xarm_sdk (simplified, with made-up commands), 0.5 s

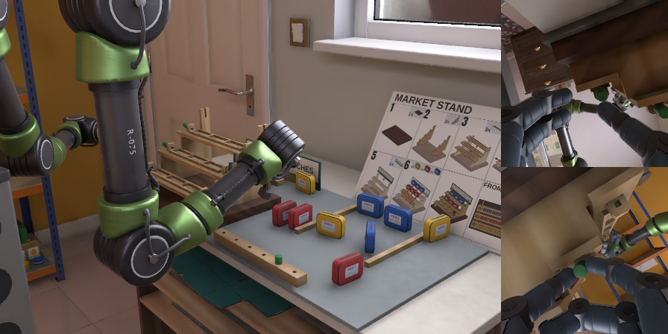R 485 -81 999, 11 93 -36, -87 26 41, 0, tips 0 -17 147, 12 10 145, -12 -22 98. L 473 285 956, -23 -91 -34, 85 -36 38, 24, tips 0 21 145, 12 -20 147, -12 -20 147. Base. Camera -421 -873 1419, 73 60 -33, 63 -78 -3
right.set_servo_cartesian([485.4, -81.1, 998.6, 130.8, 56.8, -150.8])
right.set_gripper_position(0)
right.move_thumb(0.0, -16.9, 146.7)
right.move_index(11.5, 9.7, 145.5)
right.move_middle(-11.5, -22.1, 97.6)
left.set_servo_cartesian([473.3, 285.0, 956.4, 131.4, 59.3, 22.8])
left.set_gripper_position(165)
left.move_thumb(0.0, 21.2, 145.4)
left.move_index(11.5, -20.4, 146.6)
left.move_middle(-11.5, -20.4, 146.9)
base.move(0.0, 0.0, 0.0)

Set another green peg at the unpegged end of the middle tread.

right.set_servo_cartesian([485.5, -81.6, 998.7, 130.9, 56.8, -150.8])
right.move_thumb(0.0, -17.6, 147.1)
right.move_index(11.5, 16.8, 145.9)
right.move_middle(-11.5, -22.2, 97.4)
left.set_servo_cartesian([473.3, 284.8, 956.4, 131.4, 59.2, 22.8])
left.set_gripper_position(163)
left.move_thumb(0.0, 21.1, 144.6)
left.move_index(11.5, -20.3, 146.6)
left.move_middle(-11.5, -20.2, 146.9)
base.move(-0.1, 0.0, 0.0)
